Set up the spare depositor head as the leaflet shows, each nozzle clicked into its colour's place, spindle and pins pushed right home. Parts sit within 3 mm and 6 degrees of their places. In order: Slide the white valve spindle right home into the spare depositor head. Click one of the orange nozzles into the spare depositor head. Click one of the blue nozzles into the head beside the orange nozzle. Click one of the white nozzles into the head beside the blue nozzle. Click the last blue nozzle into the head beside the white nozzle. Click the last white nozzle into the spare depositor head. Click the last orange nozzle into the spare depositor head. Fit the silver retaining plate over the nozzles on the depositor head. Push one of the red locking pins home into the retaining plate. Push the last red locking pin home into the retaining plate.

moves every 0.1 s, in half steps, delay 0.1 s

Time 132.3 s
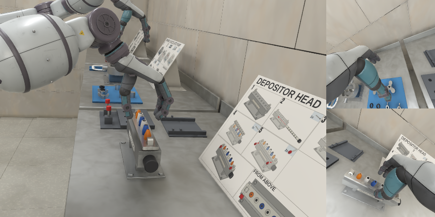C517 R492560448505600503598495521058t521519653i534597655m509597654e383546369 L468523589500600500415501447119t521513652i530370654m506370654e359511640

R500468500
R500484500
hold
hold
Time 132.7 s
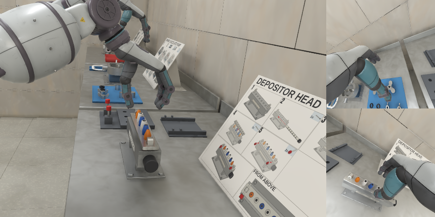C517 R492556448505600503598495521058t521519653i534597655m509597654e384545369 L468523589500600500415500447119t521513652i530370654m506370654e359511640

hold
hold
R501502502
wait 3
Rt500499500i499501500m500499500
Rt500492501i497510501m499489496
Rt500481501i494521501m498468476
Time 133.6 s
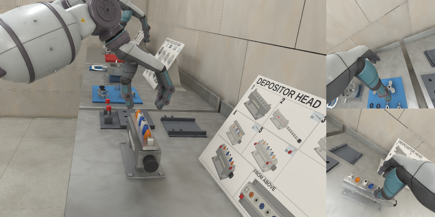C517 R492556448505600503598495521060t521517654i533600655m509595654e384545370 L468523589500600500415500447119t521513652i530370654m506370654e359511640

Rt500473500i493527499m499460453
Rt501475498i493522497m501471447
Ri493512496m502488463
Rt500493498i495504498m501497487
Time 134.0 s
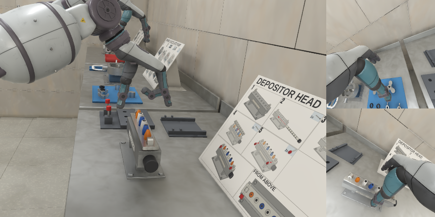C517 R492556448505600503598495521083t522488653i525628654m508555599e384545370 L468523589500600500415500447119t521513652i530370654m506370654e359511640

Rm500499494
hold
hold
R496502505503498500500t500507502i499498501
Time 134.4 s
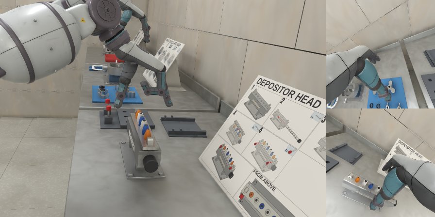C517 R492556448505600503598495521084t521486652i522626654m508554593e384545370 L468523589500600500415500447119t521513652i530370654m506370654e359511640

R492504513504498502500t500510502i499494501
R487504519507498503500t500513501i500491500
R483504527511496505500t500512500i500490500
R479506535512494506500t500510500i500490500e495496496 Le499500498
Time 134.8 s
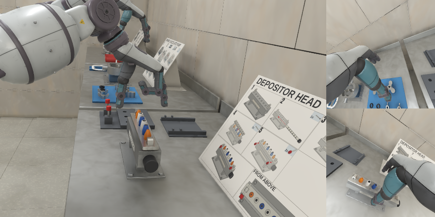C517 R489557453502600508597496522066t521499653i521617654m508554593e384545369 L468523589500600500415500447119t521513652i530370654m506370654e359511640

R476508542515494507500t500509500i500490500
R469508549517494507500t500510500i500489500
R467504553520492508500t500511500i500489500
R467510553520492508500t500510500i500489500
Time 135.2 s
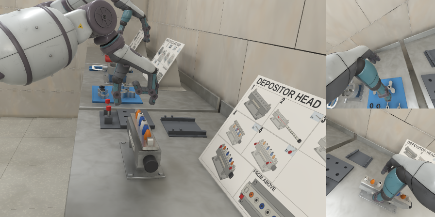C517 R483559463497598520596498527047t521511653i521604655m508554593e383545369 L468523589500600500415501447119t521513652i530370654m506370654e359510639

R467512553520492508500t500510500i500489500
R467512553519492509500t500509500i501489500
R467512553520492510500t500509500i501489500
R468512555521492509500t500509500i501494500
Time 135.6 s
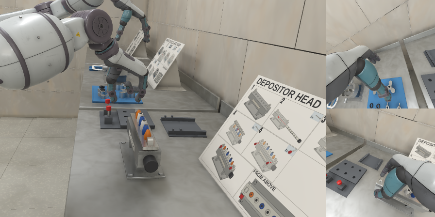C517 R475561476489594533595500532030t521522654i522591655m508554593e382546368 L468523589500600500415501447119t521513652i530370654m506370654e359510640

R467512553520492508500t500509500i500495500
R467512553520492508500t500500499e496496498
R469512552519492509500t501508498i501488498m500500498
R467512553519492509500t500501500i500498500m500500501
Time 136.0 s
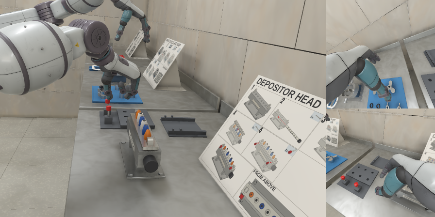C517 R468563488481588545593501538020t521528653i523585655m508554592e381546368 L468523588501600500415501447119t521513652i530370654m506370654e359510640

R468512555520494508500t500503500i500497500m500501500
R470512554520494508500t501511498i502491498m500500498
R469514552519492509500t500501500i500502500m500500501
R473522544519492509500m500500501
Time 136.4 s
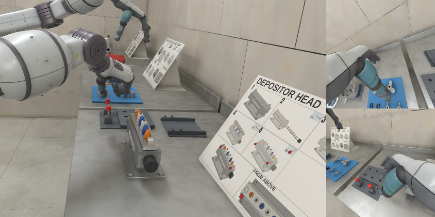C517 R460565500474579555590501543008t522537652i524577653m508554591e382547369 L468523589500600500415500447119t521513652i530370654m506370654e359510640

R480530534517494507500
R488534521514496505500
R492532513510496503500
R497524507507498503500
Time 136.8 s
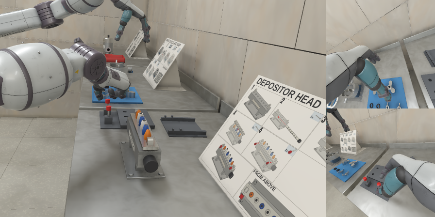C517 R457572506468572561589500546016t521532653i523584654m508554593e382547369 L468523588500600500415501447119t521513652i530370654m506370654e359510640

R500516503
R500508503503500500500
hold
R500500500
